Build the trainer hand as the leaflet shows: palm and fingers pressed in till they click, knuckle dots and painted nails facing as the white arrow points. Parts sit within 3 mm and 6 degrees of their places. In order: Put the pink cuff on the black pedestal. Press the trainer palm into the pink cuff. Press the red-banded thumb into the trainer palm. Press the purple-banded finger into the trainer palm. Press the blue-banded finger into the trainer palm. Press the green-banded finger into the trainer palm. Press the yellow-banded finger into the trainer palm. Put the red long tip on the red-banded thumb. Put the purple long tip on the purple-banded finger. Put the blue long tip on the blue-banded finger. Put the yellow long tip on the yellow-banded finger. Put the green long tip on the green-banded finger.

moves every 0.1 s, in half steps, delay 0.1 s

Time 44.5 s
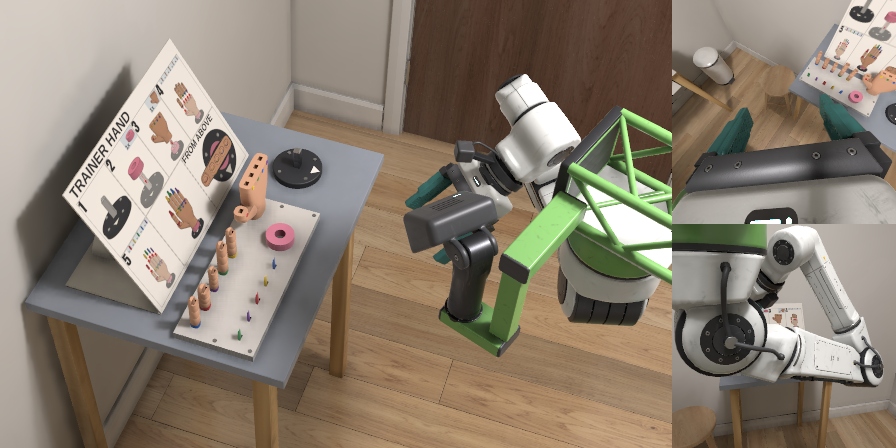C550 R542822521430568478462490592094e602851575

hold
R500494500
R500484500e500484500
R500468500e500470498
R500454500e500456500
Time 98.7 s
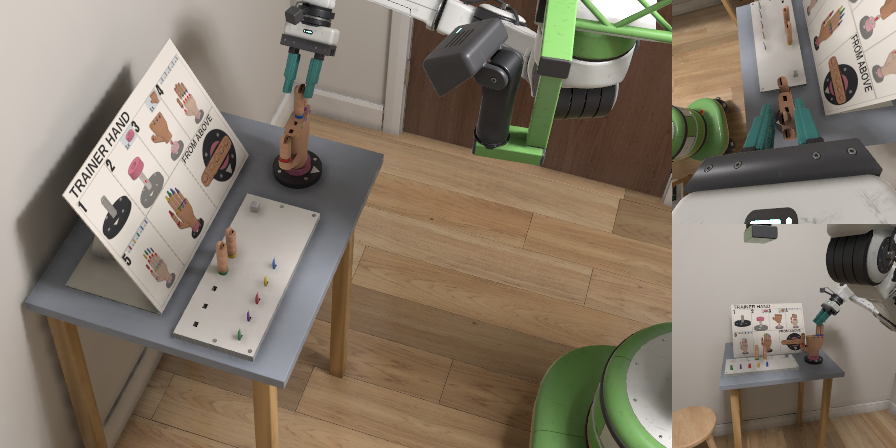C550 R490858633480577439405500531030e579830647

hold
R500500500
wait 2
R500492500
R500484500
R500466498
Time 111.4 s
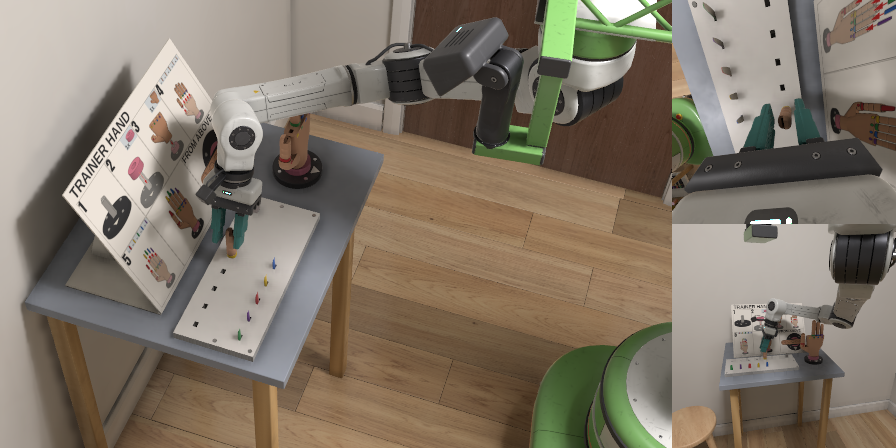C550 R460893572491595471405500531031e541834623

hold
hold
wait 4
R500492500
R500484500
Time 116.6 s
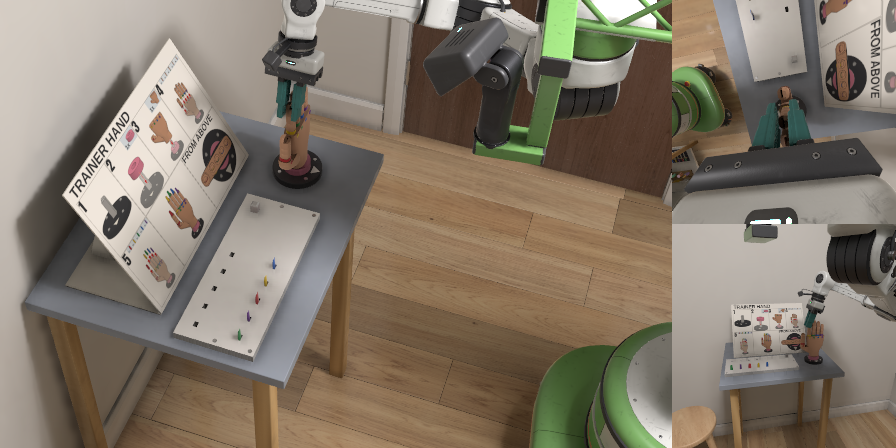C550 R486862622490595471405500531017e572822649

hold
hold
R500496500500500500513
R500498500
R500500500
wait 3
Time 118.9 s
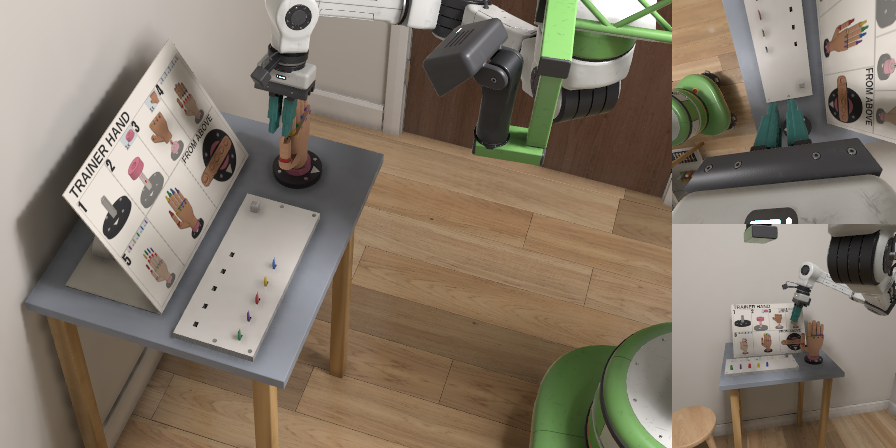C550 R483853601491596474405500531014e563819647

R485550406
R487554408504500500500
R487556410504500500500
R487558410506500498500
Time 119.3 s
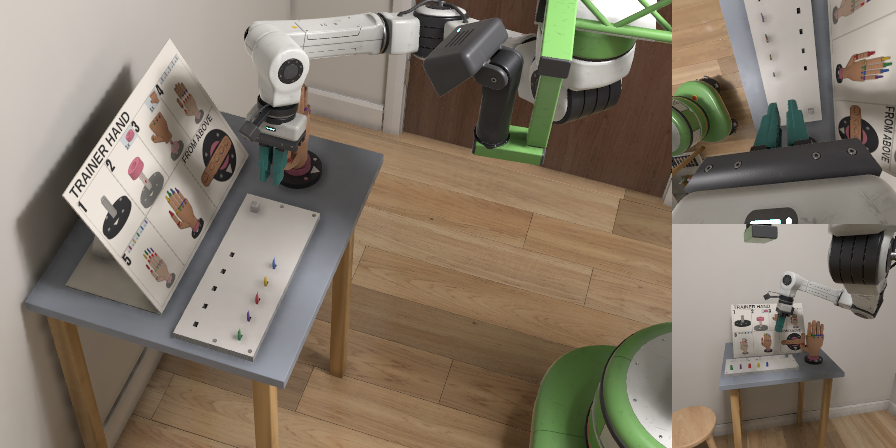C550 R480864581492597477405500531014e553824639

R487560412
R487564414504500498500e460532445
R488566418504500500500
R488572420504500500500
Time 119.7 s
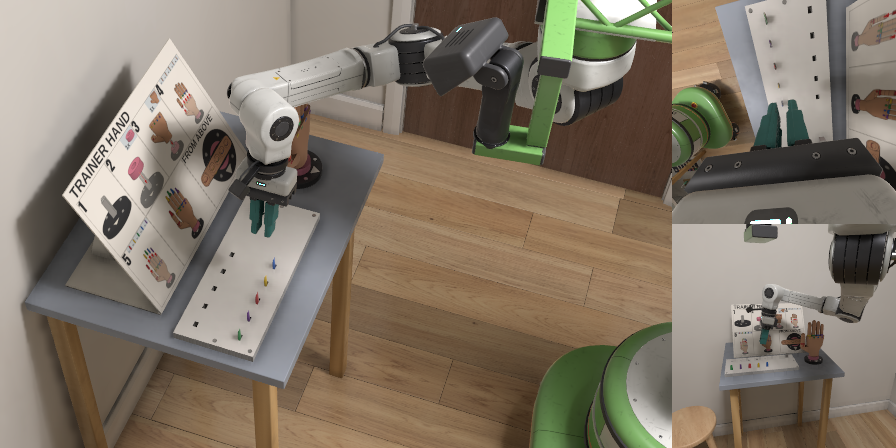C550 R477878562494598481405500531014e544829629

R488574428504500500500
R492576444
R495572464502500500500
R499560482
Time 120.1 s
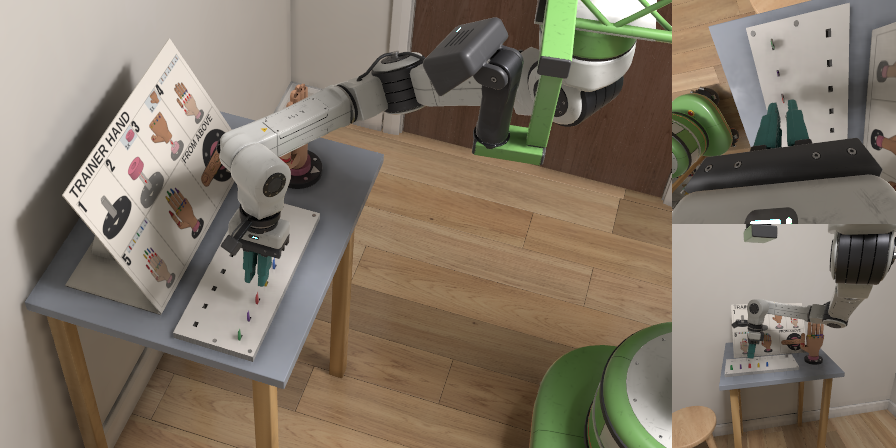C550 R475893549494598483405500531014e537835618

R498544494
R500526500
R500516500
hold
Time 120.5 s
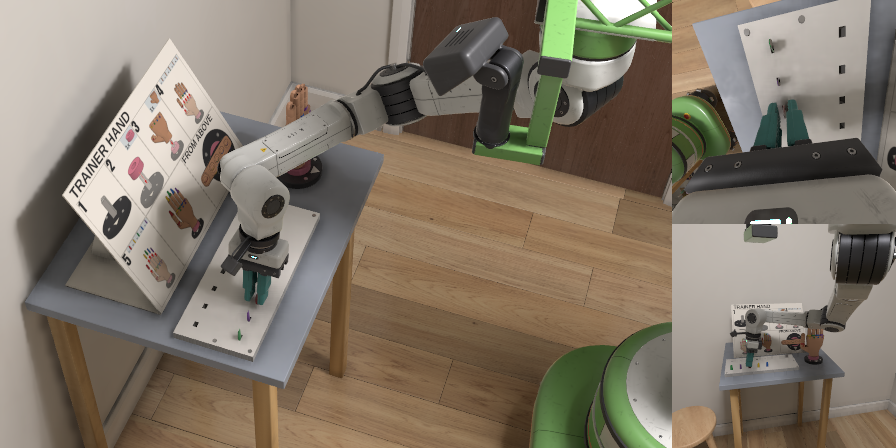C550 R474902547495598483405500531014e537838614

hold
hold
R500498500500500500486
hold
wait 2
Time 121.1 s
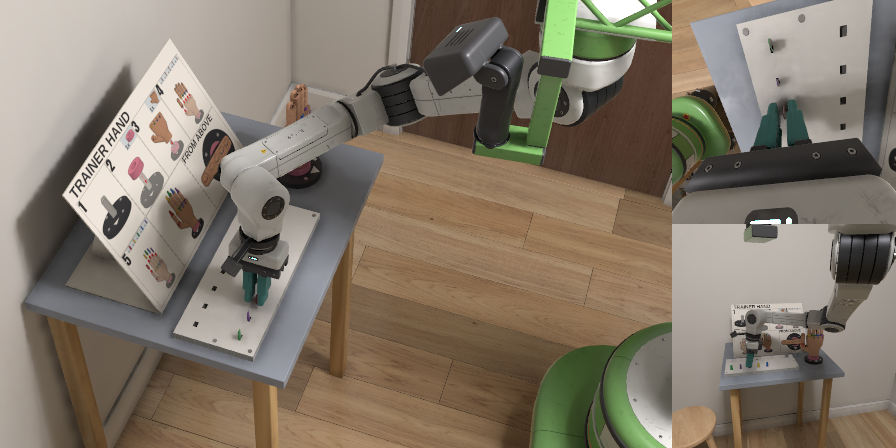C550 R474902547494598483405500531014e537839614

hold
hold
hold
hold
R500494500
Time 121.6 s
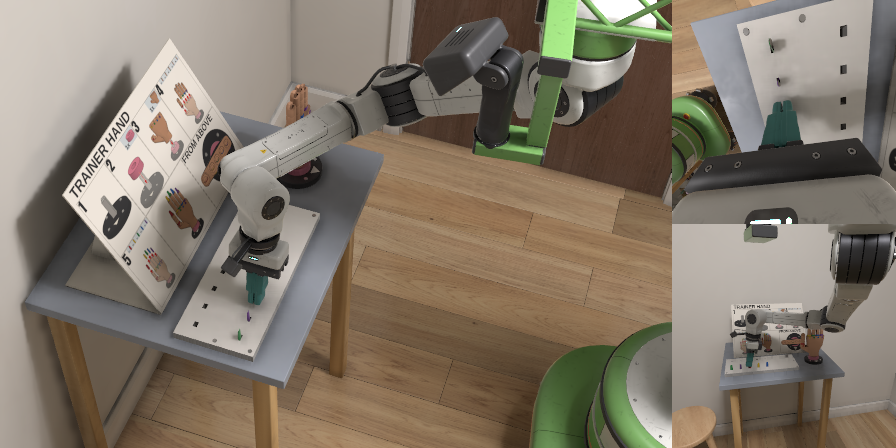C550 R474902547495598483405500531001e537839614

R500484502
R500468502e498494506
R502454508
R503436526
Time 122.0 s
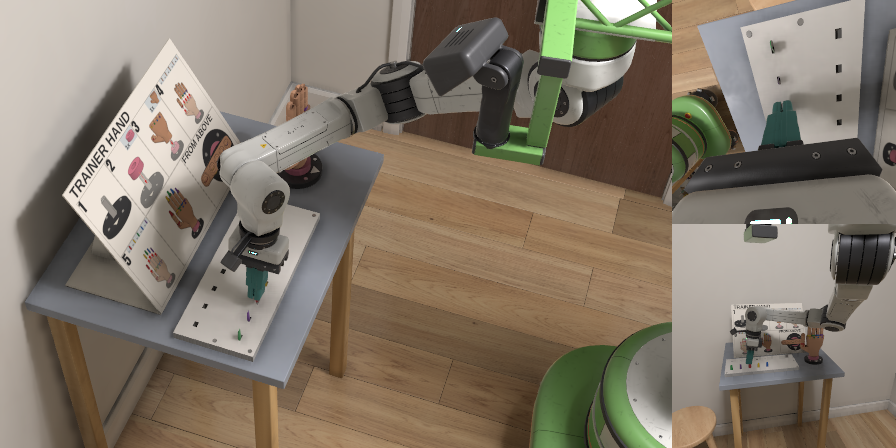C550 R475898547494598483405500531001e537838615

R507422546
R510422564
R514426574
R513432584e534472553
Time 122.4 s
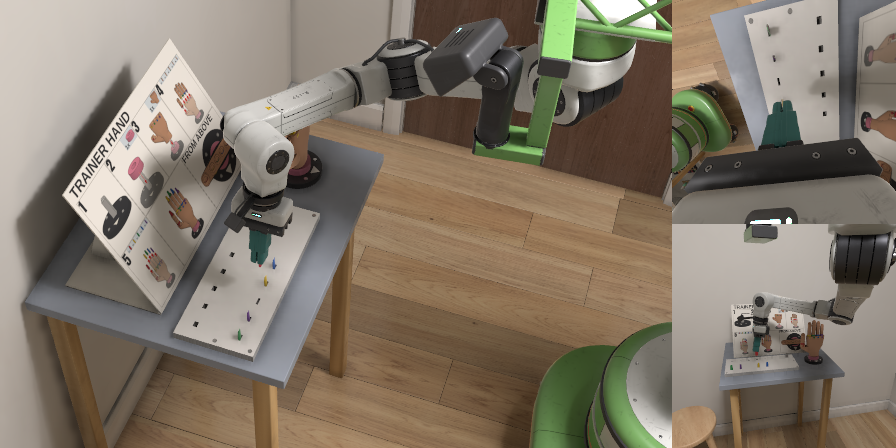C550 R476883558494598483405499531001e539832623

R513436586e537474549
R513440588e537472549
R513442590e539470547
R515446592
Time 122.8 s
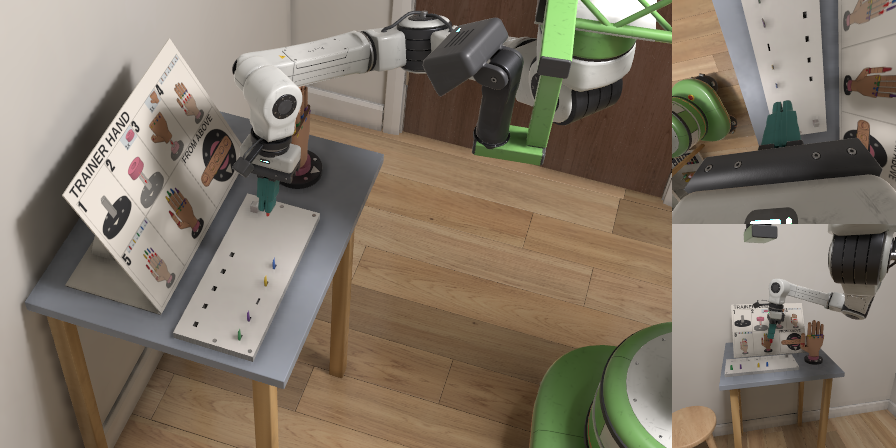C550 R479869577494598483405500531001e547826634

R515448592
R515452594
R515456596
R515464598
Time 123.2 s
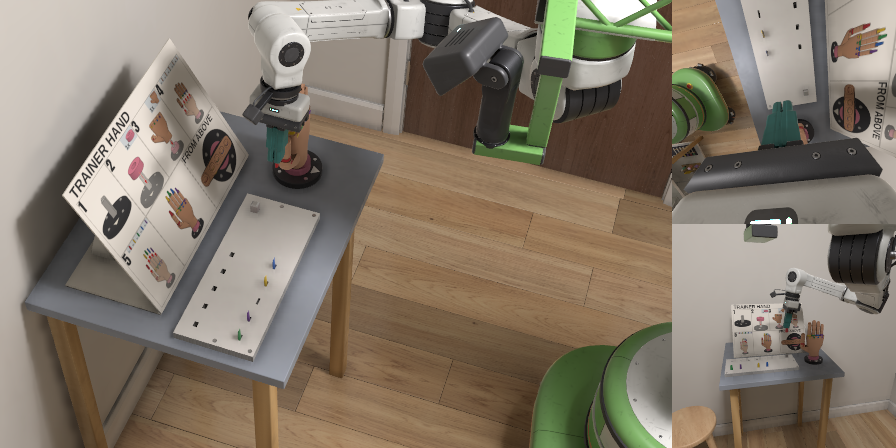C550 R482859596494598483405500531001e556819643

R513476594e541486525
R512500576
R508522552
R505534526
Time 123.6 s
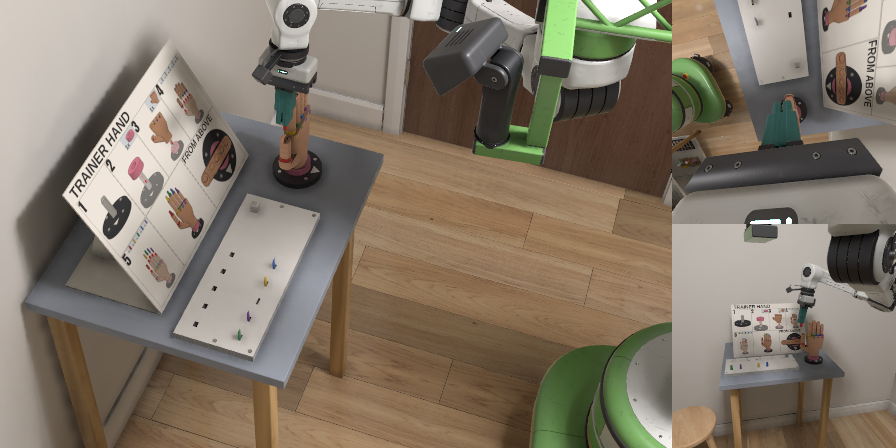C550 R485856614494598483405500531001e564816648

R502534508
R500526500
R500516500
R500506500
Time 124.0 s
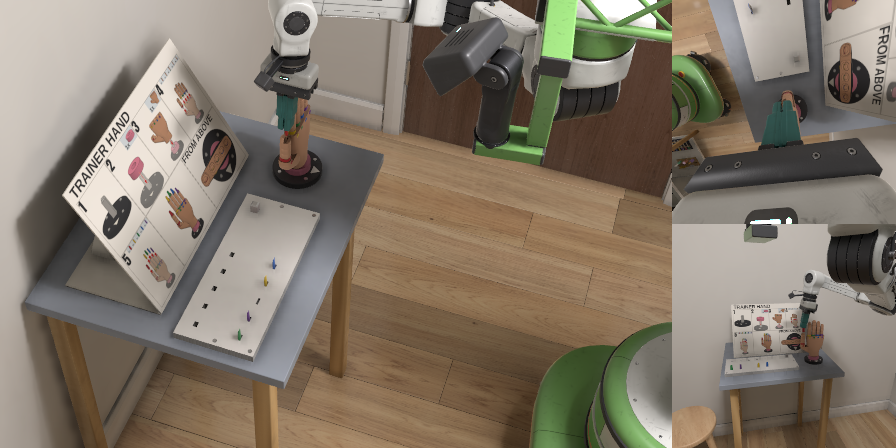C550 R485862616495598483405500531001e566818648

hold
hold
R500508498
R500514498
R498514500
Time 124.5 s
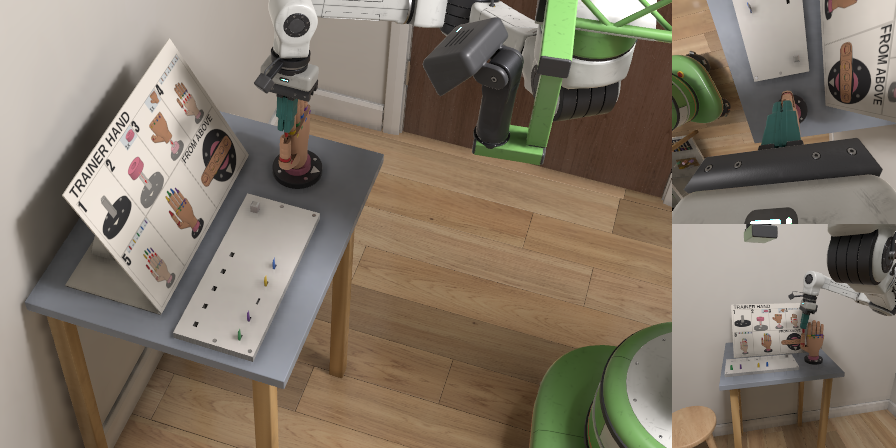C550 R485863616494598483405500531001e567819648

R496508502
R496510500
R500514500
R500512500
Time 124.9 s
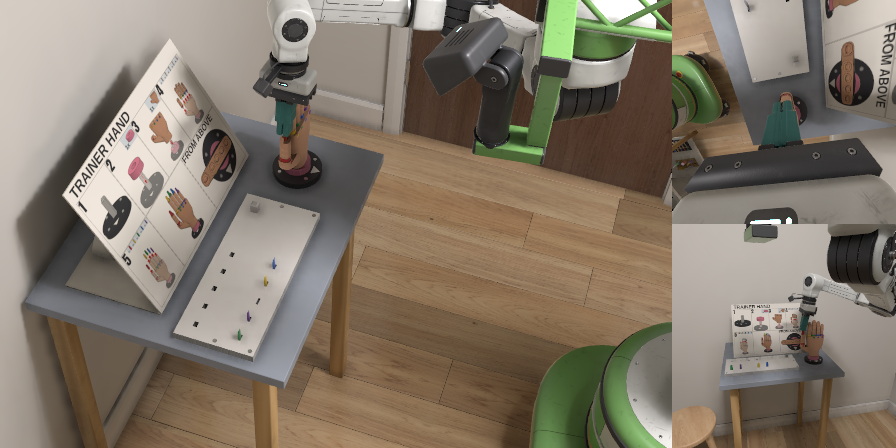C550 R484866616495598483405500531001e566820648

hold
hold
hold
R500504500
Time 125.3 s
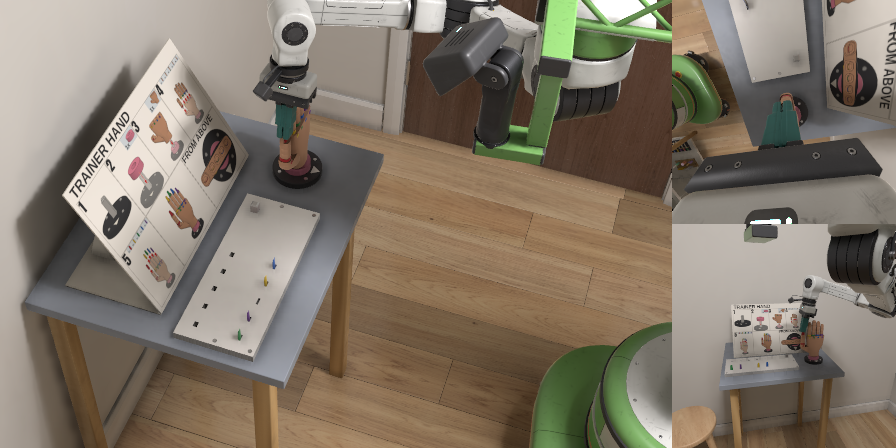C550 R484868616495598483405500531001e567821647

R500508500500500500513
hold
hold
hold
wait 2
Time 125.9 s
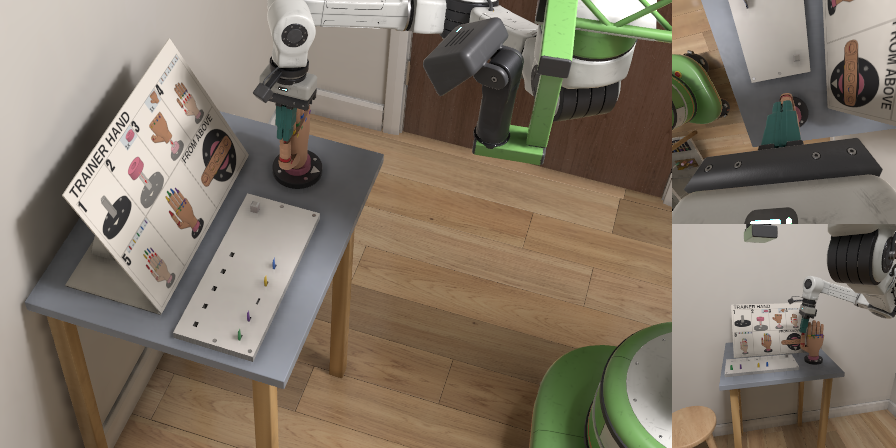C550 R485868616495598484405500531001e567821647

hold
hold
hold
hold
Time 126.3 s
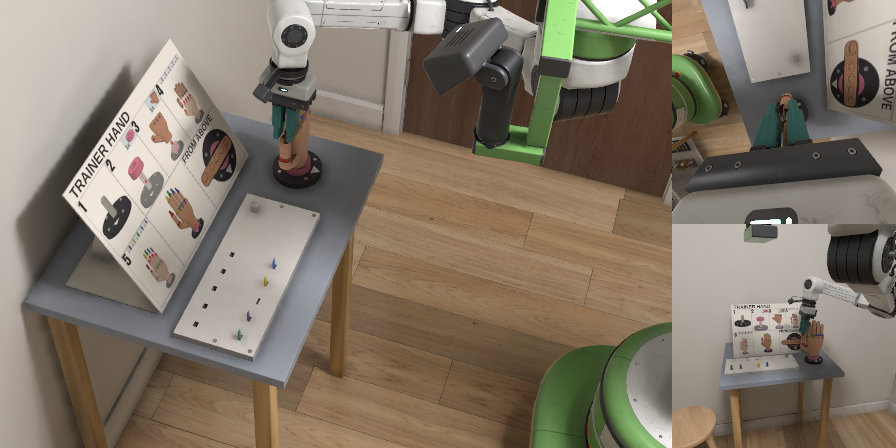C550 R484869616495598483405500531014e567821647

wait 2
R502492500
R500484498
R500470494498500502500
R498462486
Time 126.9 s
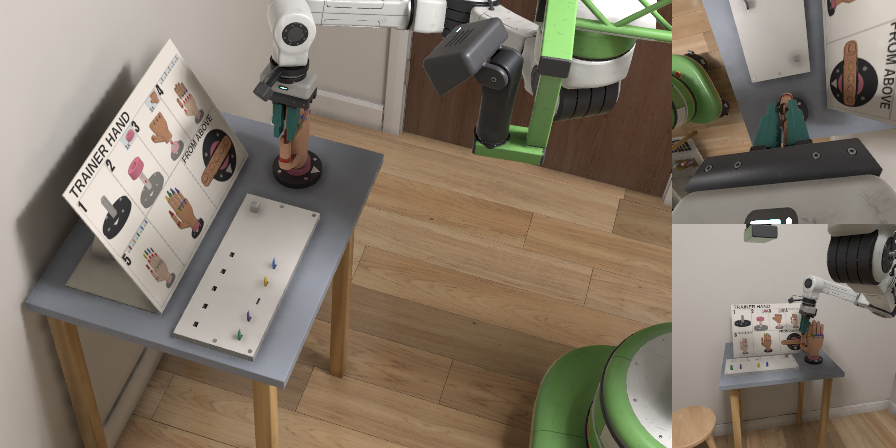C550 R485867616495598483405500531014e567821648

R493466460494500502500
R488480430492500502500e476512485
R485500406488500504500e473530475
R483516395486500506500e471538469
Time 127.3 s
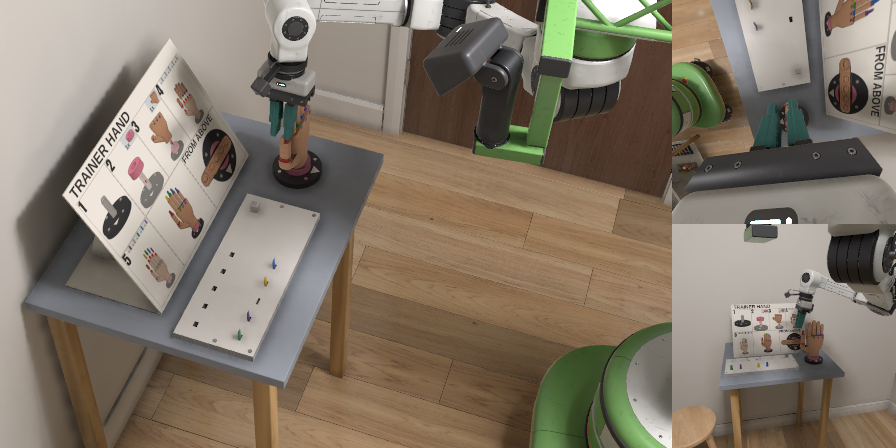C550 R483861608493598480405500531014e564820647

R481528391484500506500e473542465
R483534391482500505500e477548461
R483538393480500505500e481550457
R483540395480500507500e485552456
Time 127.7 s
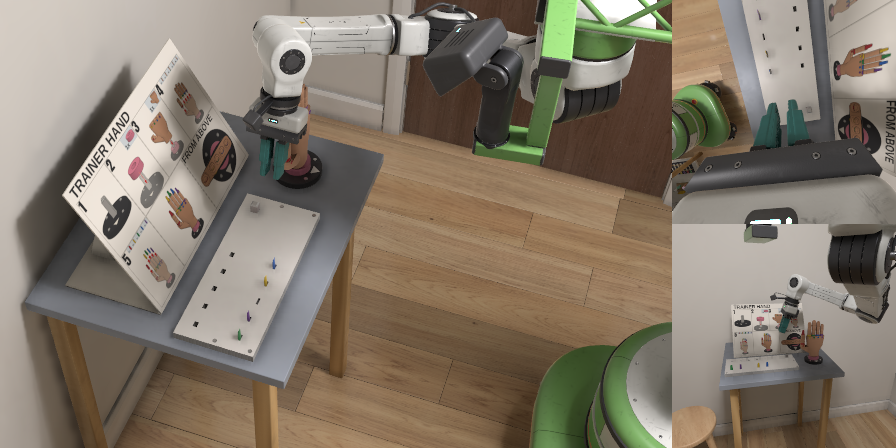C550 R479866586490594469405500531014e558828640

R483542397482500507500e487552454
R483544399482500507500
R483548401482500505500
R485552404482500505500
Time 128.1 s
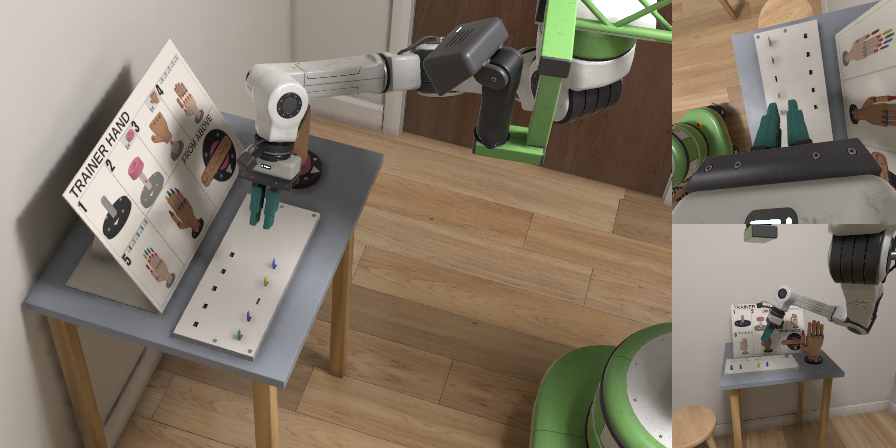C550 R476875564486589456405500531014e555839630

R487560408484500506500
R487566416484500506500
R488570434488502506500
R491568456490502506500
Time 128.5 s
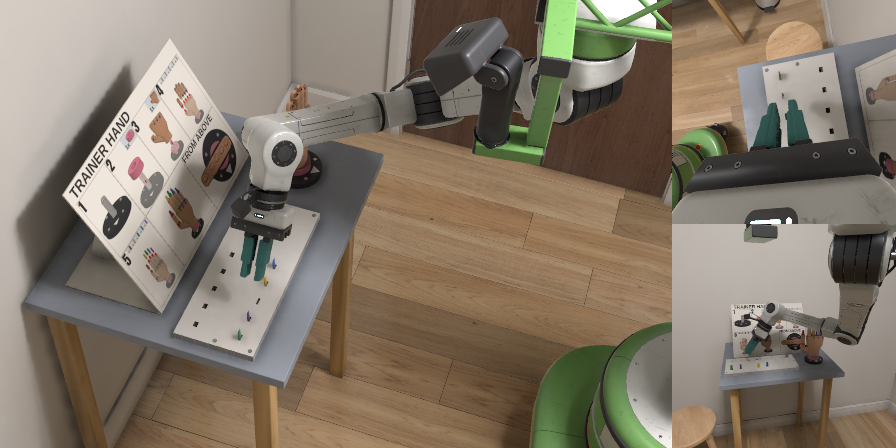C550 R473887544483582446405501531014e553848619

R497558478
R500544494
R500528500
R500516502
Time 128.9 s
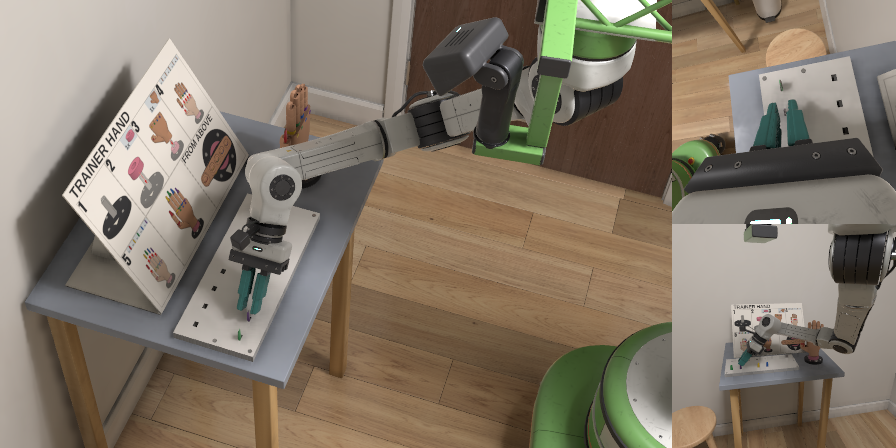C550 R472900538481579442405500531014e555854613

hold
hold
R500500500
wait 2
R500498500500500500486
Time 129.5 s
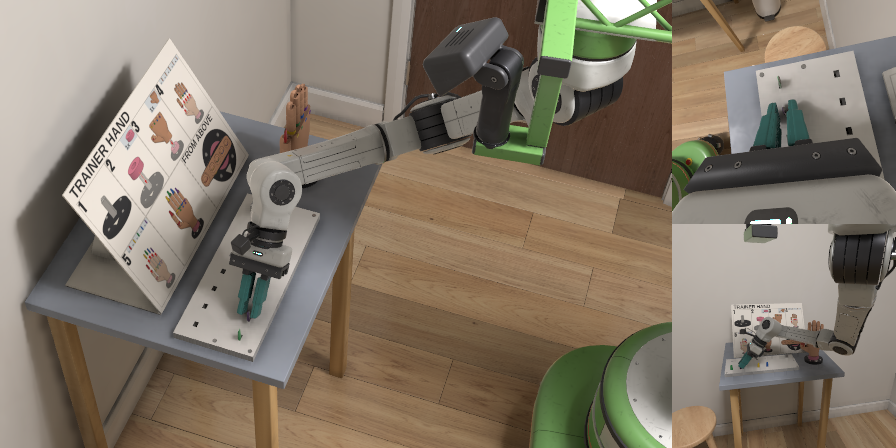C550 R472902538481579442405500531014e555854612

hold
hold
hold
hold
hold
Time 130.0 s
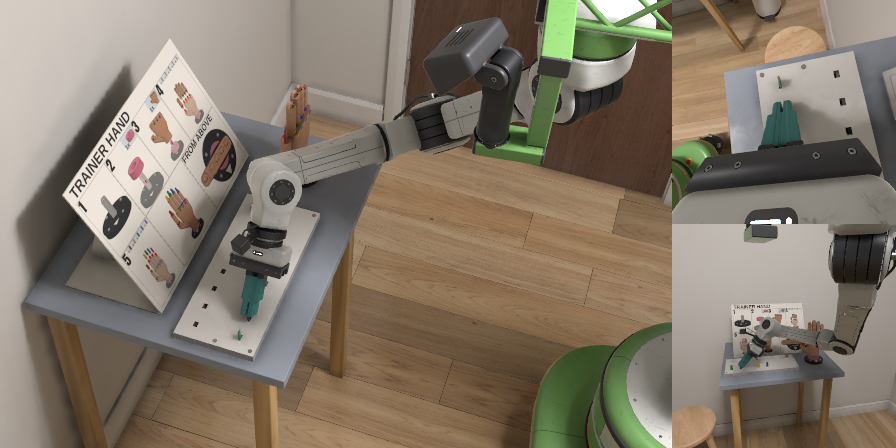C550 R472902538481579442405500531002e555854612

hold
hold
R500494500e502504496
R500484500
R500468502
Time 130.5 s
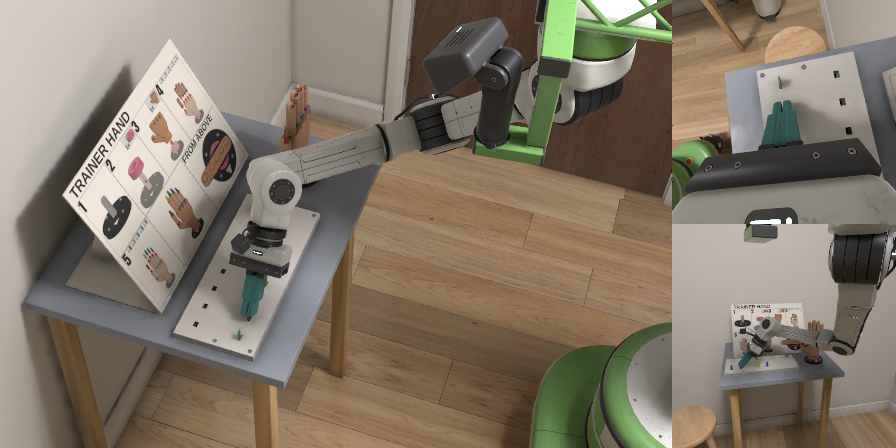C550 R472901538481579442405500531001e555855612

R502452510
R505434528
R511424548
R514420566
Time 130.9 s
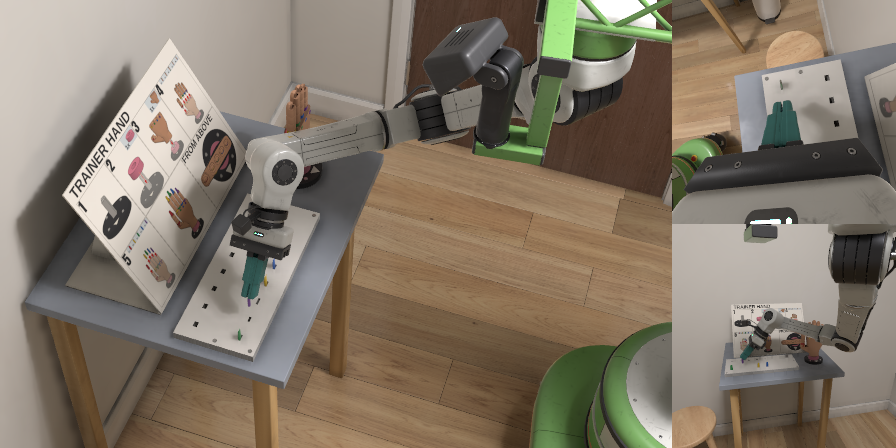C550 R472890542480579442405499532001e555852616

R518424575
R518430581
R517434585e525476543
R519436587e527476539
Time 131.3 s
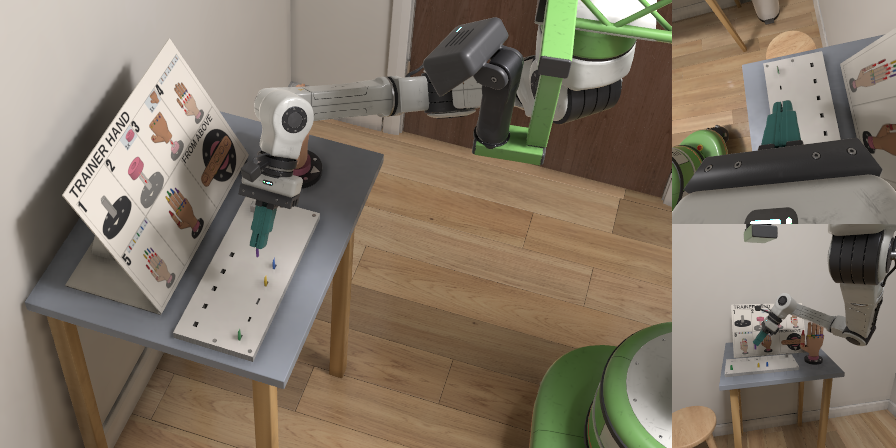C550 R476875558480579442405499532001e559846626

R519440589
R519442591
R519446593
R519448595
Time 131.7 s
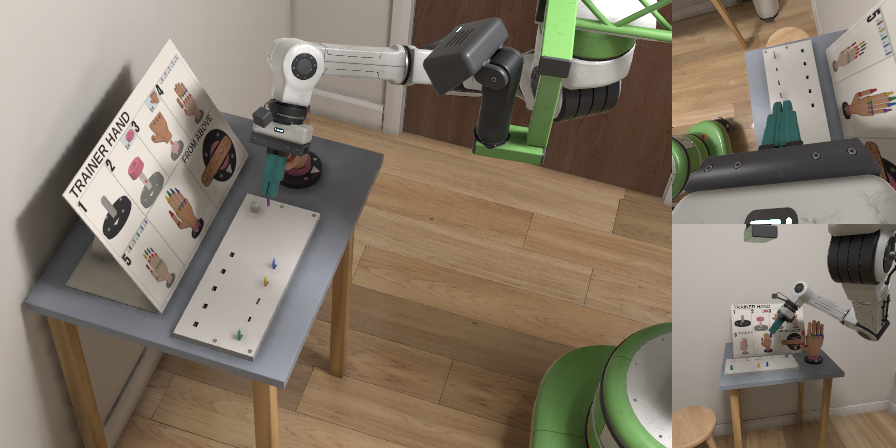C550 R480862577480579442405499532001e566841635

R519450595
R519454597
R519456599
R521460599e521472525
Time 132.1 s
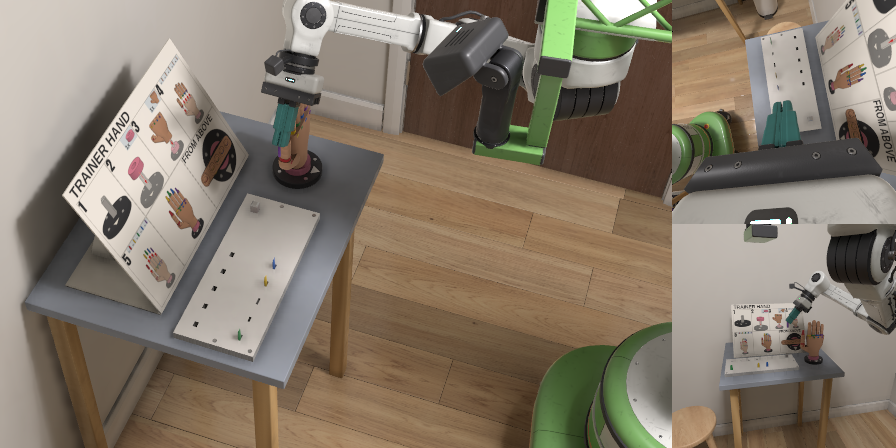C550 R484852598480579442405499532001e572834642

R521462599
R521468601
R523472603
R523482605
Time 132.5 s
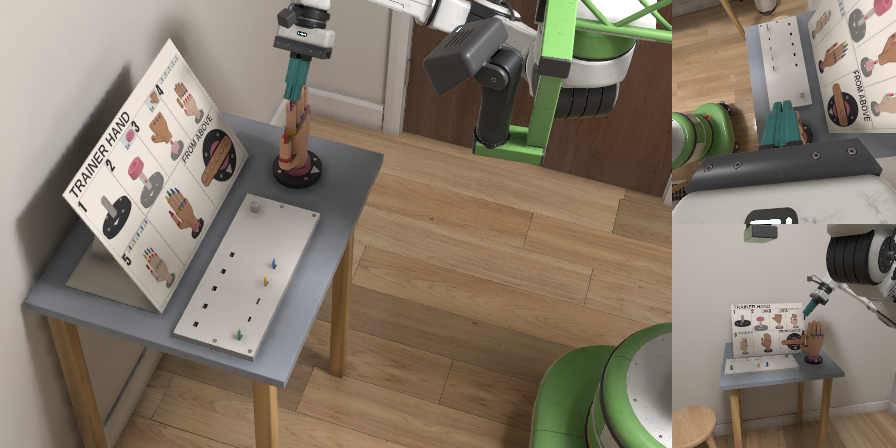C550 R488844619480579442405500531001e577827648

R521492601
R517510585
R512526560
R507536532
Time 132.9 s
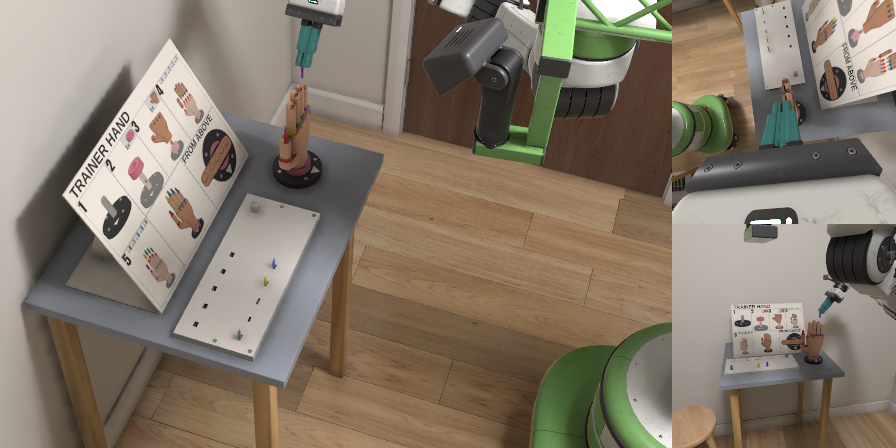C550 R492844638481579442405500531001e580822651

R504538512
R500528500
R500516500
R500506500
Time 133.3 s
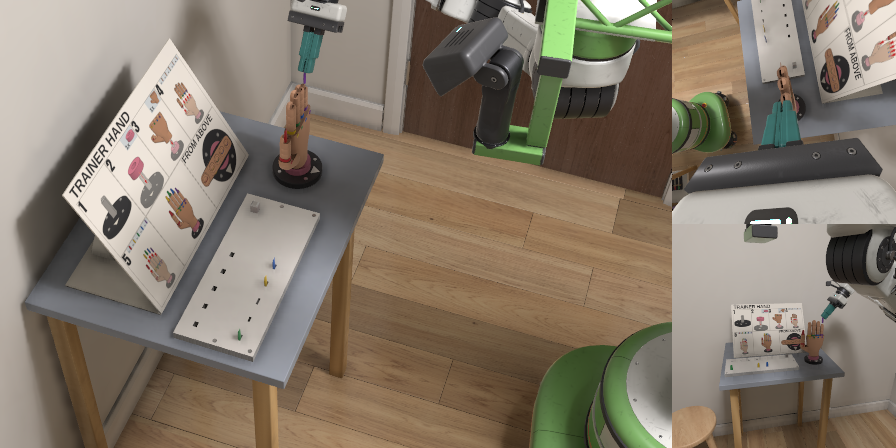C550 R493851641481579442405500531001e581823650

R500502500
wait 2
R500508498
R500516498
R498514500
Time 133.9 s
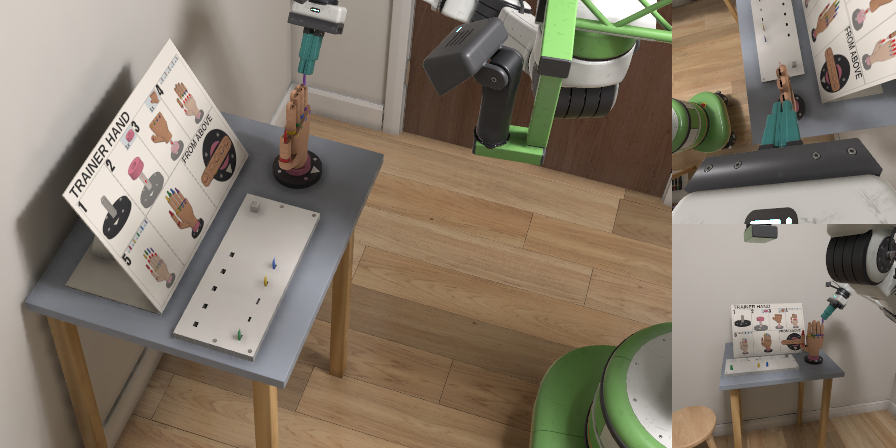C550 R493852641481579442405500531001e581824650

R498508502
R498510500
R498514500
hold
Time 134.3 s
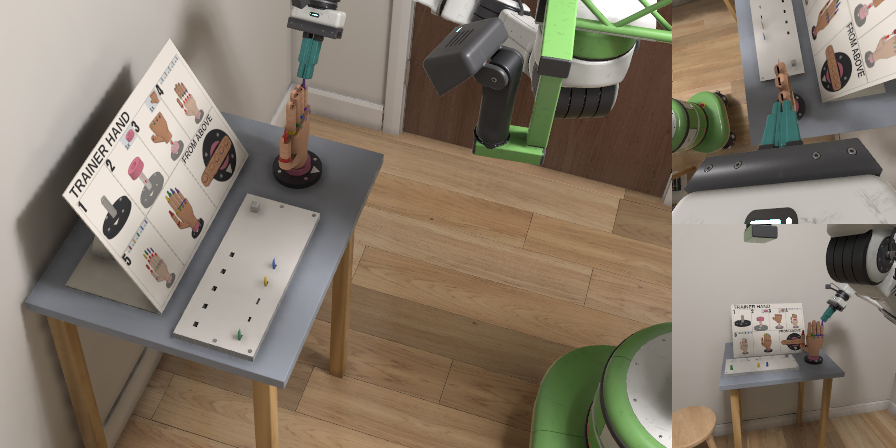C550 R493855641481579442405500531001e581825650

hold
R500500500
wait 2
R500504500
R500510500500500500513
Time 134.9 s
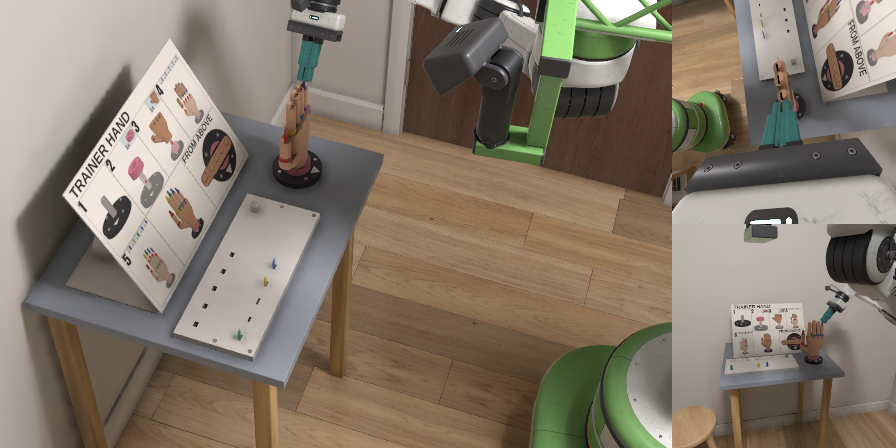C550 R493856641481579442405500531001e581826649

hold
hold
hold
hold
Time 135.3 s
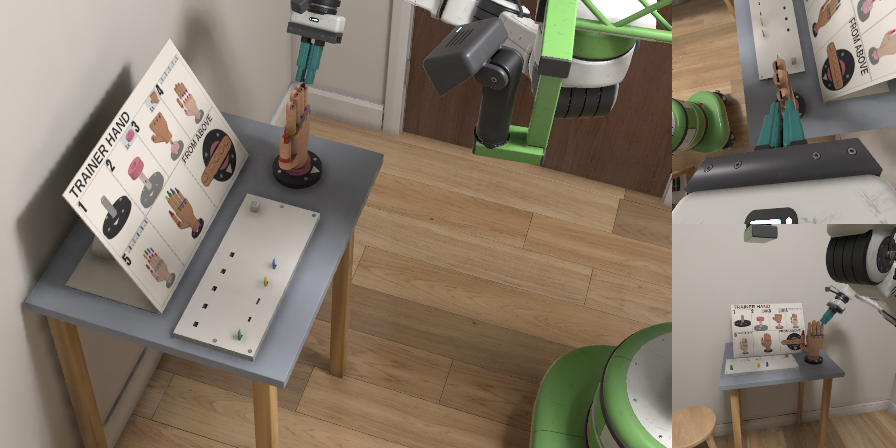C550 R493857641481579442405500531012e581826649

hold
hold
hold
R502492500
R502484498
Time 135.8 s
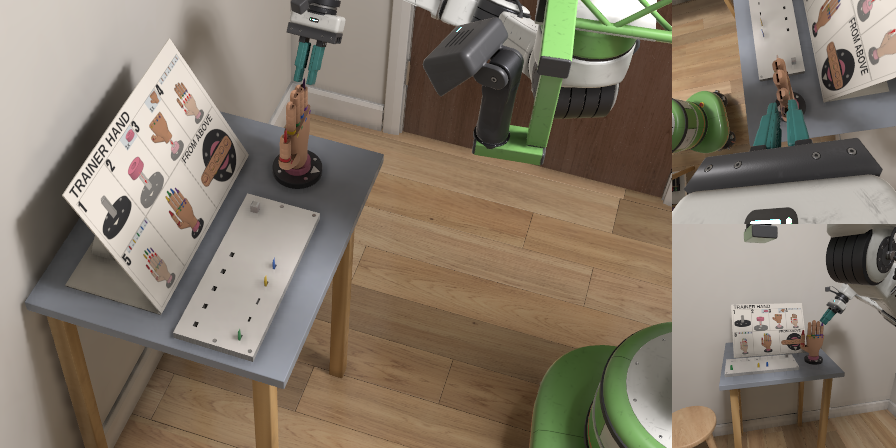C550 R493857641481579442405500531014e581826649

R500466498
R498454490502500500500
R495450468504500498500
R492458442506498498500
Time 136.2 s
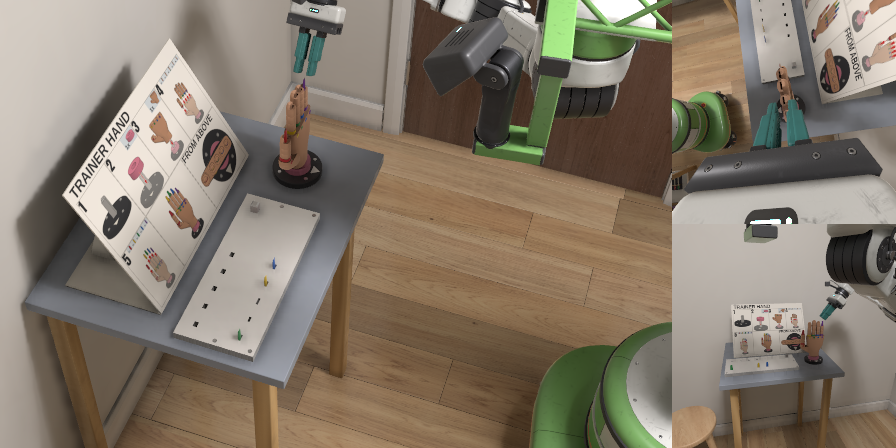C550 R492850639481580443405500532014e581824650

R486478418508498496500
R485502404508500496500e482520487
R483524397508500496500
R483536399510500498500
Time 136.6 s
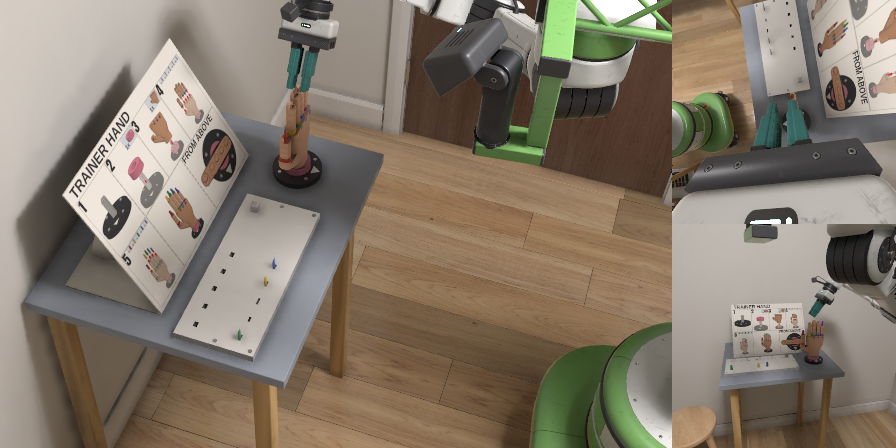C550 R490847622483584448405500531014e578824650

R485546404510500496500
R487552406510500496500
R487556410512500496500
R487560412512500496500
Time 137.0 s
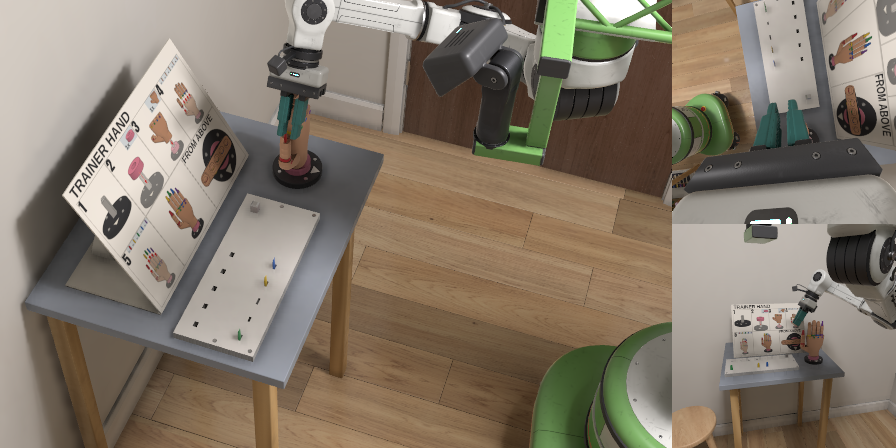C550 R486857601485588455405500531014e573829646

R487564414510500496500e465528467
R488568418510500496500e465530465
R488572422512500496500e465528465
R488576426510500498500
